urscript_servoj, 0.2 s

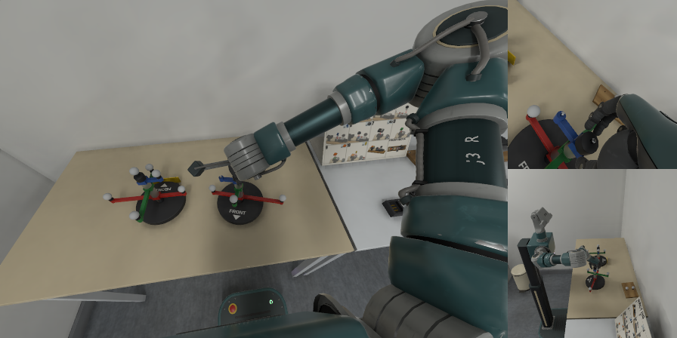R joints 115 29 -122 130 -126 67 -74, 451 -6 189, 0 -1 -100, 99 11 0, 37, tips 15 21 124, 24 73 126, 6 73 125, -10 40 66, -21 39 59. Torso joints 796. Base. Head -8 52. Camera 128 -13 630, 61 -8 -79, -14 -99 0
servoj([2.0010, 0.4986, -2.1303, 2.2638, -2.1993, 1.1619, -1.2936])
rq_move(156)
set_thumb([0.015, 0.021, 0.124])
set_index([0.024, 0.073, 0.126])
set_middle([0.006, 0.073, 0.125])
set_ring([-0.010, 0.040, 0.066])
set_little([-0.021, 0.039, 0.059])
set_torso([0.796])
set_base([0.000, 0.000, 0.0000])
set_head([-0.1394, 0.9073])

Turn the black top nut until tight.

servoj([1.9984, 0.4930, -2.1278, 2.2598, -2.1958, 1.1673, -1.2856])
rq_move(180)
set_thumb([0.015, 0.026, 0.124])
set_index([0.024, 0.067, 0.126])
set_middle([0.006, 0.068, 0.125])
set_base([0.000, 0.000, -0.0001])
set_head([-0.1383, 0.9071])
